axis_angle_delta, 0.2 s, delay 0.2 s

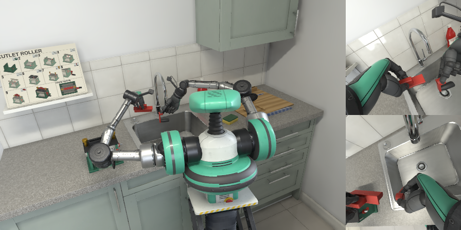R 506 198 1101, -41 77 -50, 70 -9 -71, 6, tips 15 31 124, 16 60 125, 6 45 62, -10 43 56, -22 42 51. L 499 307 1168, 38 -20 -90, -93 -5 -38, 8, tips 14 -33 124, 21 -55 126, 6 -57 125, -12 -46 120, -28 -52 110. Base. Camera -868 297 1805, 88 -10 -47, -15 -99 -7

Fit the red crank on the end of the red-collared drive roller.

right position: 0.0 -0.1 0.0; rotation: 0.73 -0.57 -0.37 0.1; gripper: 0.0; thumb: 0.5 3.7 -1.8; index: 0.7 -3.6 -1.9; middle: 0.0 0.0 0.0; ring: 0.0 0.0 0.0; little: 0.0 -0.1 0.1
left position: 0.0 -0.1 0.0; gripper: 0.0; thumb: 0.3 -3.4 -1.6; index: -0.2 2.3 -1.2; middle: -0.1 1.2 -0.7; ring: 0.1 0.2 -0.1; little: 0.0 0.0 0.0
base: -3.0 7.3 5.6
